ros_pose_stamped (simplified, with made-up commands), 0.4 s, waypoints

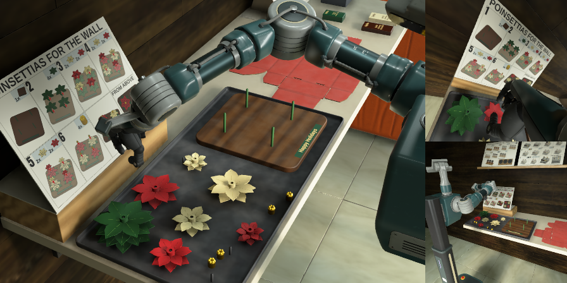R 632 67 216, 0 -1 -100, 92 -38 0, 14, tips 18 26 107, 17 67 108, 6 43 74, -10 40 66, -21 39 60. Base. Camera 32 806 955, 38 -71 -60, -88 -47 -1
pose: {position: {x: 0.6320, y: 0.0668, z: 0.2161}, orientation: {x: 0.832, y: 0.555, z: -0.003, w: 0.001}}
gripper: {position: 0.0143}
thumb: {thumb_x: 0.0176, thumb_y: 0.0260, thumb_z: 0.1066}
index: {index_x: 0.0171, index_y: 0.0674, index_z: 0.1080}
middle: {middle_x: 0.0061, middle_y: 0.0432, middle_z: 0.0742}
ring: {ring_x: -0.0097, ring_y: 0.0401, ring_z: 0.0664}
little: {little_x: -0.0212, little_y: 0.0392, little_z: 0.0596}
base: {forward: 0.0000, left: 0.0000, turn_left: 0.000}

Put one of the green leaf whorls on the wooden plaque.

pose: {position: {x: 0.6445, y: 0.0806, z: 0.0820}, orientation: {x: 0.866, y: 0.500, z: -0.002, w: 0.004}}
gripper: {position: 0.0149}
thumb: {thumb_x: 0.0176, thumb_y: 0.0259, thumb_z: 0.1066}
index: {index_x: 0.0171, index_y: 0.0668, index_z: 0.1078}
middle: {middle_x: 0.0060, middle_y: 0.0432, middle_z: 0.0749}
ring: {ring_x: -0.0097, ring_y: 0.0408, ring_z: 0.0661}
little: {little_x: -0.0206, little_y: 0.0392, little_z: 0.0597}
base: {forward: 0.0002, left: -0.0002, turn_left: 0.000}
